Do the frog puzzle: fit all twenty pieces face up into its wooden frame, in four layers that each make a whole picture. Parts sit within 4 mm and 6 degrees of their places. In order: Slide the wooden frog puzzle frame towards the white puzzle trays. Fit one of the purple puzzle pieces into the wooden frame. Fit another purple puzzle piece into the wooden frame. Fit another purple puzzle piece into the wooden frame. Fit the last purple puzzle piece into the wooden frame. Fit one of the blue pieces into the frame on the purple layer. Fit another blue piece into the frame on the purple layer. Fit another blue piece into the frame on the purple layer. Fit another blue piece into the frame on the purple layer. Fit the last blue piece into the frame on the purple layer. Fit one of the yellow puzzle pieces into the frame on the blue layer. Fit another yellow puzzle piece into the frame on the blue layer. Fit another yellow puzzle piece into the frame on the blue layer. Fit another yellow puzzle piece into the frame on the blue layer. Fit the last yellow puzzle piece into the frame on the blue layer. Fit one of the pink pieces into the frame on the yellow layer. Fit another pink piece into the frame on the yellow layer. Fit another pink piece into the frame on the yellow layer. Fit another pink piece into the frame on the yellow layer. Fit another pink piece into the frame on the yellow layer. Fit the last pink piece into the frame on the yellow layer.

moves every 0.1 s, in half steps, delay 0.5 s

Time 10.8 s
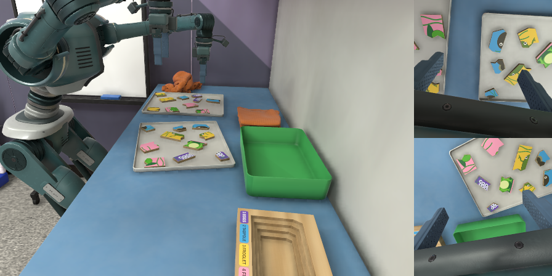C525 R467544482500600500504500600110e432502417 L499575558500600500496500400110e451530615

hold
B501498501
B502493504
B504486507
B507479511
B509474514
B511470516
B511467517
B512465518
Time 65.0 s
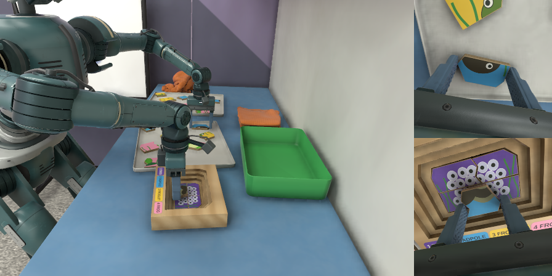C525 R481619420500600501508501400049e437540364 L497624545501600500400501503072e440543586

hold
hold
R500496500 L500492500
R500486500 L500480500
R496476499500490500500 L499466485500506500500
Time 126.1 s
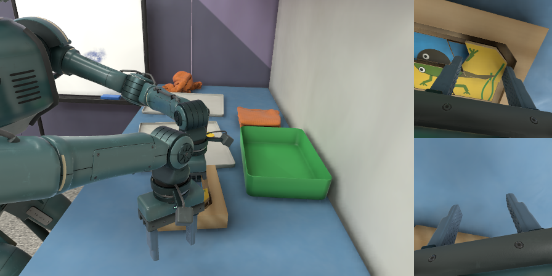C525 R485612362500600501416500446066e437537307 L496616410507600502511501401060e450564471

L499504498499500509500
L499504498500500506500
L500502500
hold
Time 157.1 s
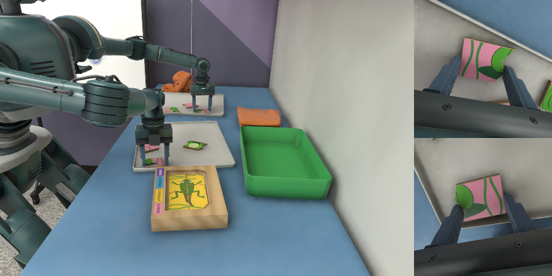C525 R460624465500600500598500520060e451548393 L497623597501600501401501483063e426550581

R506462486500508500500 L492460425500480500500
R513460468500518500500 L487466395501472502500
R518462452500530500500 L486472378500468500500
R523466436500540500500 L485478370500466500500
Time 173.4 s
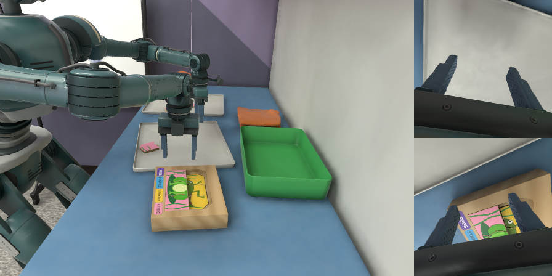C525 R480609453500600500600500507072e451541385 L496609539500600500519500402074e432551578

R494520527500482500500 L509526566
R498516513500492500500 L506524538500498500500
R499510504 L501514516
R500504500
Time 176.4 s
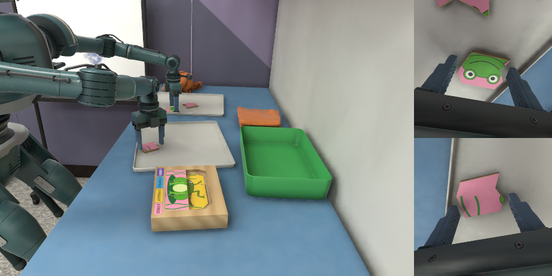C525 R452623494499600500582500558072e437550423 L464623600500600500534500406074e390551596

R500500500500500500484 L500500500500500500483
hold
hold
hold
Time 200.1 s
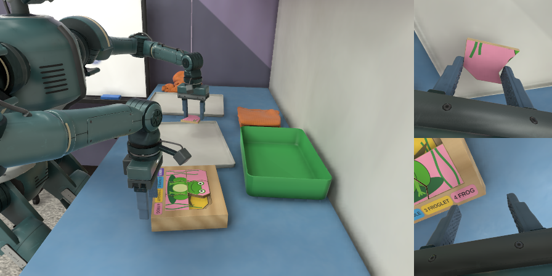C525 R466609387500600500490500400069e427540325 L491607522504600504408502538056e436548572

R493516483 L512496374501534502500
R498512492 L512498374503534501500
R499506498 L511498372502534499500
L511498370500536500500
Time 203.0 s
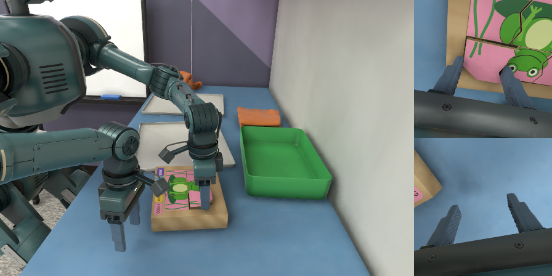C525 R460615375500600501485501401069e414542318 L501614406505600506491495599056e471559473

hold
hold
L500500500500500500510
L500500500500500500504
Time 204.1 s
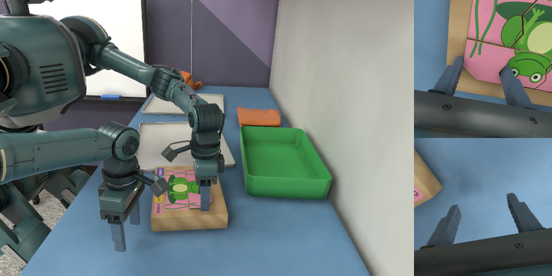C525 R460615375500600501485501401069e414542318 L501615406501600500490500600057e471560475

L508458512e513476513
L517442520e516466516
L523426526e517460520
L524420528502500499540
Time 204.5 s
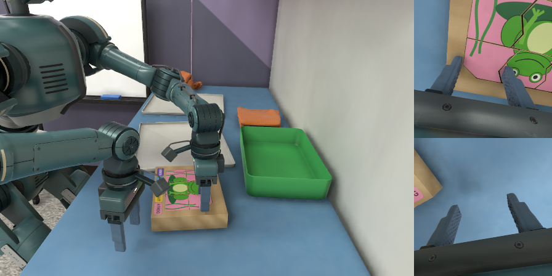C525 R460615375500600501485501401069e414542318 L501614406501600500490500600060e472560475

L524426528
L519442521
L516460518
L510478511
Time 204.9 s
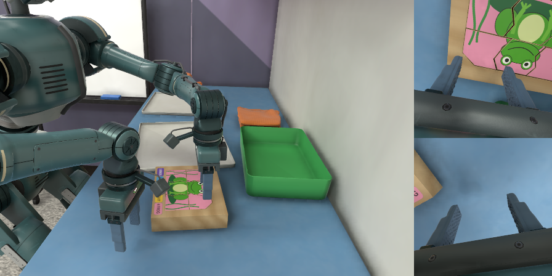C525 R460615375500600501485501401069e414542318 L504604409501600500490500600060e475553478

L503492503499500498500
hold
hold
hold
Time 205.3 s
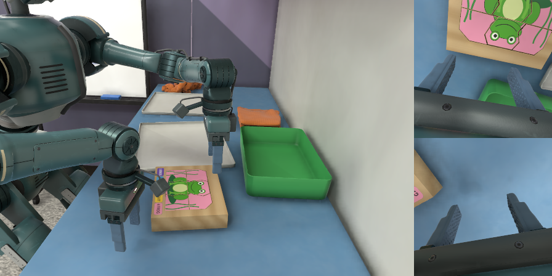C525 R460615375500600501485501401069e414542318 L508590414501600501490500600087e477547481

hold
hold
hold
hold
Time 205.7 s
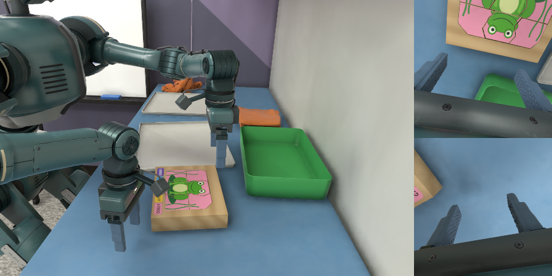C525 R460615375500600501485501401069e414542318 L509588415502600500490500600100e477546482

hold
hold
hold
hold
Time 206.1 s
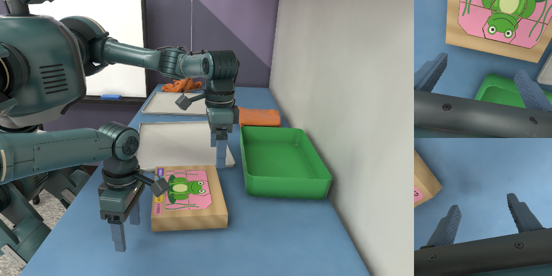C525 R460615375500600501485501401069e414542318 L509588415502600500490500600100e477546482

hold
hold
hold
hold
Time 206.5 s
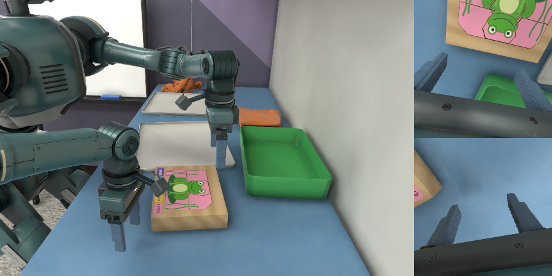C525 R460615375500600501485501401069e414542318 L509588415502600500490500600100e477546482

done
